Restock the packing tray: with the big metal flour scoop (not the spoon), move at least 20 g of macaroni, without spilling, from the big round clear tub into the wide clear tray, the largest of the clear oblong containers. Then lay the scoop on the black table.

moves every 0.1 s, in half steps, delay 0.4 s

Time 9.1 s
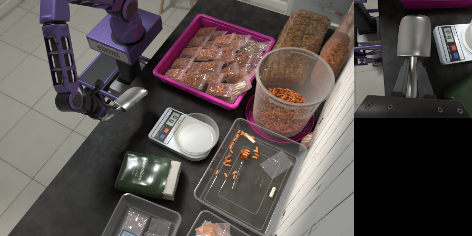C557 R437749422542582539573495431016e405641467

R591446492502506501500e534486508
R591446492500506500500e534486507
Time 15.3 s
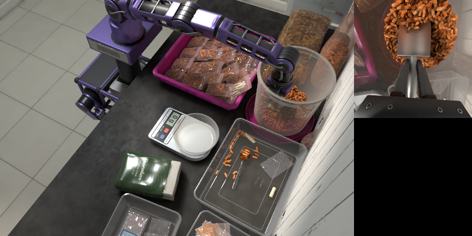C557 R580755426505600504571499430016e501683468

R508494508510514493500
R508488506509514495500
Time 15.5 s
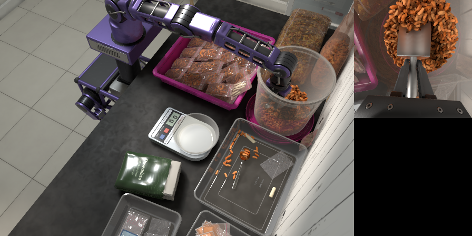C557 R580756427508599510567502426016e501685467

R505482502507512494500
R505476502507512494500
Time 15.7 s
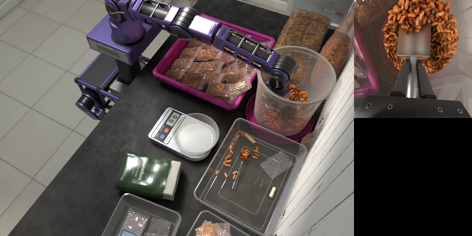C557 R581757428511598514563504422016e500685466

R505466502507512494500
R506460501508510492500
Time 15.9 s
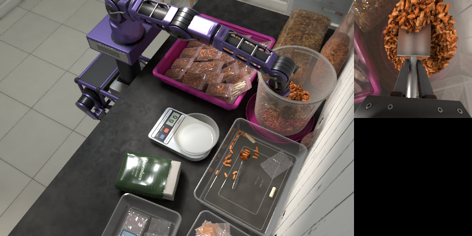C557 R582756429513598516559505419016e499685465

R504456500508510492500
R503454499509510491500
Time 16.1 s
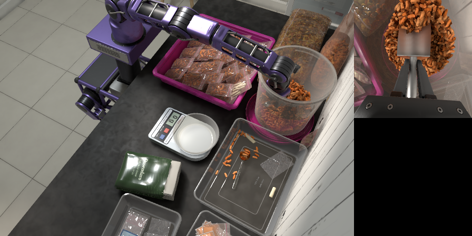C557 R582754429515597518555506417016e498684465

R501450498508510488500
R500446496508512486500
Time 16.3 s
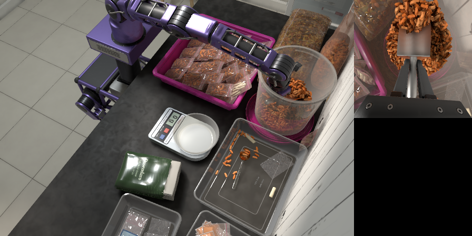C557 R583749429518596519552507415016e497682465

R499442497510512487500
R497440497510510487500
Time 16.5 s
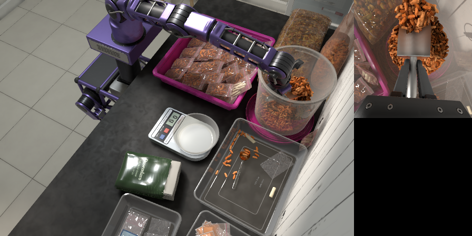C557 R583745429521595521549508413016e496679464

R497436497508508486500
R498430499506508487500
